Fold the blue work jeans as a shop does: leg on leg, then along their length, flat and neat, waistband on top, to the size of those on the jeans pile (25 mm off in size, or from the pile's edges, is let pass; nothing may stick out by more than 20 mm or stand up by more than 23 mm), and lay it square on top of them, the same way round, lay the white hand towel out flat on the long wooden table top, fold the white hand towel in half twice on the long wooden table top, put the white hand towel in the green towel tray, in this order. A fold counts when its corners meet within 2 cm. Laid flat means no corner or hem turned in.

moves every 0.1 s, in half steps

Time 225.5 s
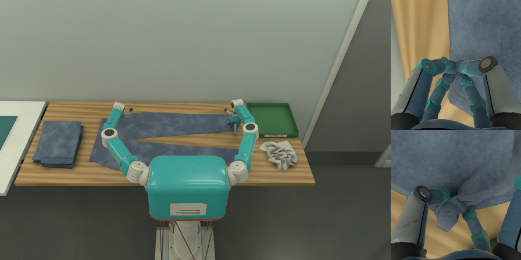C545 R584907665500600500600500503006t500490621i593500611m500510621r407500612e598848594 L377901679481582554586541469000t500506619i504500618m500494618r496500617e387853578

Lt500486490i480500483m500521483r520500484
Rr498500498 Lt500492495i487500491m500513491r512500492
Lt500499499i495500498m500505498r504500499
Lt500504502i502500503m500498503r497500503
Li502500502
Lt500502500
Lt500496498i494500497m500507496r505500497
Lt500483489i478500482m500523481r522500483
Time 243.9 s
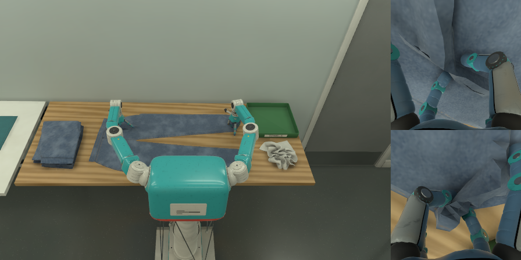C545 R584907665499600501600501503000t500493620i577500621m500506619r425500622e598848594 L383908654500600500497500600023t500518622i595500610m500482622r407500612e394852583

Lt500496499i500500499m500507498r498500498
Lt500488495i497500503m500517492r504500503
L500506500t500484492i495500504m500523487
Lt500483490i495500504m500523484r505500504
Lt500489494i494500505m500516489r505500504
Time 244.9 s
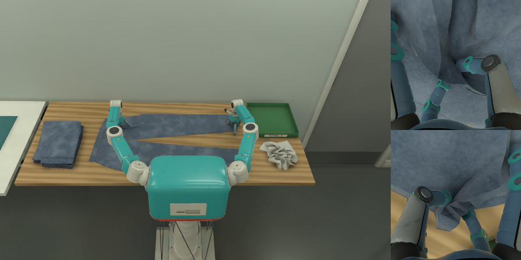C545 R584907666499600501600501503000t500493620i577500621m500506619r425500622e598848594 L383908654500600500497500600002t500509619i585500617m500493618r417500618e394853583

Li496500502r506500503
L500506498t500493497i498500501m500511494r505500503
Lt500489494i499500500m500517490r504500502
Lt500484490i498500501m500523484
Lt500478483i497500502m500530473
L500506498t500477481i496500502m500531470
Lt500477481r503500501
hold
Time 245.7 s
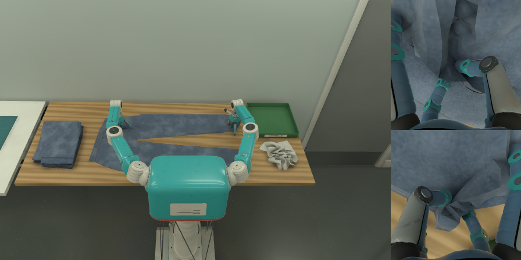C545 R584907666499600501600501503000t500493620i577500621m500506619r425500622e598848594 L383908654500600500497500600001t500508619i580500620m500494619r422500620e394852583

Li497500502
Lt500477481i496500502
Li497500502
Li498500501
hold
Li499500500
L500504498i498500501
R502500498 L500500498r503500502
R502494496 L500494498i497500501
R501484494 L500484496
R501476492 L499474492m500531470r502500501
R503470490 L501466490i498500501
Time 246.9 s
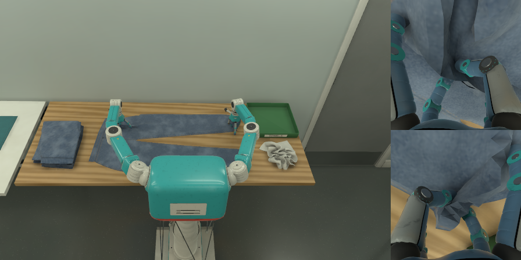C545 R584905665500600500600500503000t500493620i576500621m500506619r425500622e600847594 L383906654500600500497500600001t500508619i577500621m500494619r424500622e392851582

R503472488 L501466486
R502478484498500498500 L500470484
R502484480 L498474480
R503486474 L499476476
R505486469 L501476472
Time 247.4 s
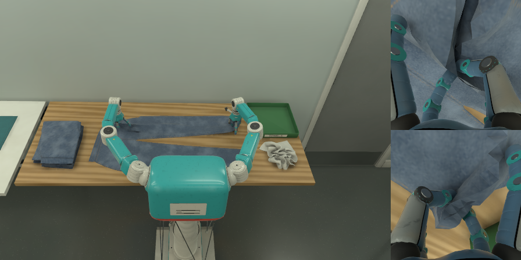C545 R585900661501600499600499503000t500492620i576500621m500506619r425500622e605843591 L383899650500600500497500600001t500508619i575500622m500494619r424500622e386847577

R504488465 L498478466
R504490463 L498480464
R504492463 L500484462
R504494465 L500486462
R502496466 L498490464500500500500
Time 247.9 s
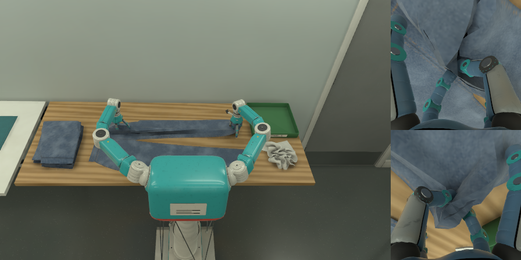C545 R585898652501600499600499503000t500492620i576500621m500506619r425500622e615840585 L383895640500600500497500600001t500508619i575500622m500494619r424500622e377845568

R503498468 L498494466
R503502470 L501498468
R503504470 L501502468
R505506469 L499506468
R505508469 L499508468
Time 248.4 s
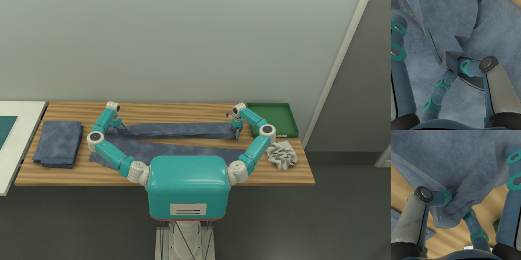C545 R586899644501600500600499503000t500492620i576500621m500506619r425500622e621839581 L383895632500600500497500600001t500508619i575500622m500494618r424500622e371844561

R505510469 L499512468
R503512472 L501514468
R503514472 L501518470
R503516474 L499518472
R504514477 L500516478
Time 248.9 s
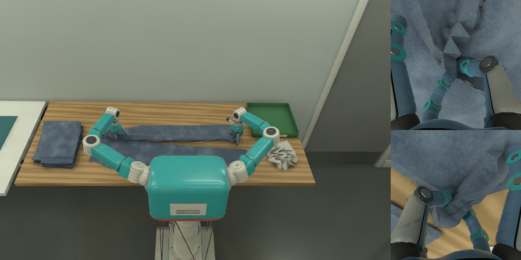C545 R586903637501600500600499503000t500492620i576500621m500506619r425500622e626839577 L384900624500600500497500600001t500508619i575500622m500494618r424500622e367844554

R502512484500500502500 L498514482
R503508488 L499510486
R503504492 L499506490
hold
hold
